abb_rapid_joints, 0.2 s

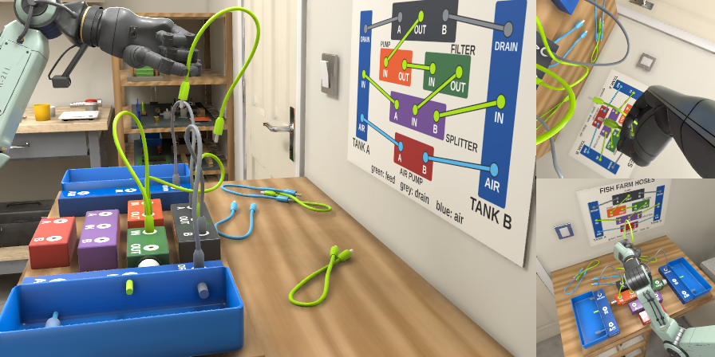R joints -30 19 131 -43 -82 -62, 634 92 306, 58 -76 -28, 78 62 -6, 0, tips 23 46 130, 25 63 132, 8 54 75, -14 52 67. Torso joints 699. Base. Camera 541 -835 371, 22 94 -25, 97 -23 0
MoveAbsJ [-30.2,19.0,130.7,-43.2,-82.4,-61.9], vmax, fine, tool0;
g_MoveTo 0.0;
Set_thumb [22.6,45.8,129.6];
Set_index [24.9,62.9,131.7];
Set_middle [7.9,53.7,75.2];
Set_ring [-13.6,51.8,67.0];
Set_torso [699.2];
Set_base [0.0,0.0,0.0];

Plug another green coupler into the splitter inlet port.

MoveAbsJ [-30.5,18.8,131.2,-43.4,-82.6,-62.0], vmax, fine, tool0;
Set_thumb [26.4,70.6,112.3];
Set_index [31.0,39.3,113.1];
Set_middle [7.9,53.6,75.5];
Set_ring [-13.6,51.0,67.5];
Set_base [-31.9,0.0,0.0];
